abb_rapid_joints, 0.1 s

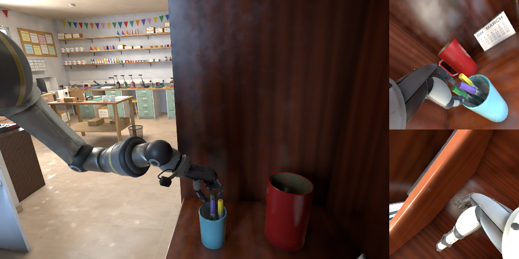R joints 41 -15 -24 137 -4 -74 91, 457 45 645, 46 87 17, 84 -49 22, 81, tips 13 -10 103, 18 89 104, 3 90 105, -11 90 102, -24 88 86. L joints 4 29 -8 108 6 -59 31, 537 299 126, 27 5 -96, -94 -18 -28, 17, tips 13 -19 104, 13 -60 105, 6 -37 62, -9 -34 55, -18 -33 50. Torso joints 364. Camera 571 -199 497, -15 94 -31, 99 15 -4
T_ROB_R: MoveAbsJ [41.3,-14.7,-23.6,136.6,-4.0,-74.1,90.9], vmax, fine, tool0;
T_ROB_R: g_MoveTo 80.6;
T_ROB_R: Set_thumb [12.5,-10.3,103.3];
T_ROB_R: Set_index [17.8,89.0,104.3];
T_ROB_R: Set_middle [3.3,89.6,105.3];
T_ROB_R: Set_ring [-10.6,89.9,102.2];
T_ROB_R: Set_little [-23.6,87.8,85.8];
T_ROB_L: MoveAbsJ [4.1,29.5,-8.1,108.4,5.5,-58.6,31.0], vmax, fine, tool0;
T_ROB_L: g_MoveTo 17.0;
T_ROB_L: Set_thumb [12.8,-18.8,104.2];
T_ROB_L: Set_index [12.5,-60.2,105.1];
T_ROB_L: Set_middle [5.6,-36.6,61.7];
T_ROB_L: Set_ring [-8.6,-34.1,55.0];
T_ROB_L: Set_little [-17.6,-32.9,50.0];
Set_torso [363.6];

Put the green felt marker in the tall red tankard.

T_ROB_L: MoveAbsJ [4.0,29.3,-8.2,108.2,5.3,-58.3,31.0], vmax, fine, tool0;
T_ROB_L: g_MoveTo 17.5;
T_ROB_L: Set_thumb [12.8,-18.9,104.2];
T_ROB_L: Set_index [12.3,-59.6,104.9];
T_ROB_L: Set_middle [5.6,-36.6,61.9];
T_ROB_L: Set_ring [-8.6,-34.1,55.2];
T_ROB_L: Set_little [-17.9,-33.0,49.4];
